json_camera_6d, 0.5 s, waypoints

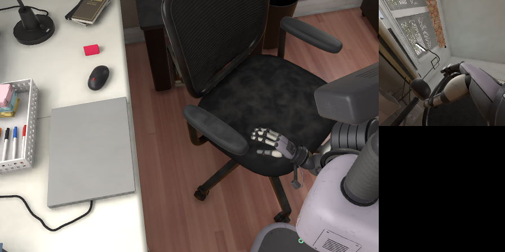R 216 58 1194, -88 -10 47, -32 -60 -73, 74, tips 13 -4 105, 18 82 105, 3 83 106, -10 83 102. Camera 1658, -5 -57 -82
{"arm": {"position": [0.216, 0.058, 1.194], "rotation": [-0.351, 0.793, -0.498, -0.322, -0.602, -0.731], "gripper": 0.074, "thumb": [0.013, -0.004, 0.105], "index": [0.018, 0.082, 0.105], "middle": [0.003, 0.083, 0.106], "ring": [-0.010, 0.083, 0.102]}}

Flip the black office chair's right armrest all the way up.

{"arm": {"position": [0.213, 0.067, 1.198], "rotation": [-0.336, 0.783, -0.523, -0.306, -0.616, -0.726], "gripper": 0.074, "thumb": [0.013, -0.004, 0.105], "index": [0.018, 0.083, 0.105], "middle": [0.003, 0.083, 0.106], "ring": [-0.011, 0.083, 0.102]}}
